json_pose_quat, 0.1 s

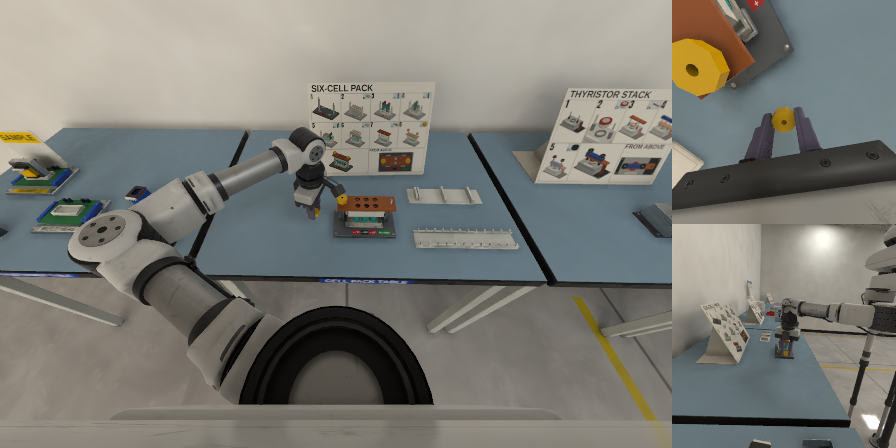R 686 65 882, 1 0 -100, -94 34 0, 27. Base. Head 0 53. Camera 244 0 1409, 60 0 -80, 0 -100 0
{"arm": {"position": [0.686, 0.065, 0.882], "rotation": [0.003, -0.576, 0.818, -0.001], "gripper": 0.027}, "base": [0.000, 0.000, 0.000], "head": [0.000, 0.926]}

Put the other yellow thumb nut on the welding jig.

{"arm": {"position": [0.671, 0.046, 0.931], "rotation": [0.003, -0.736, 0.677, 0.000], "gripper": 0.000}, "head": [0.001, 0.924]}
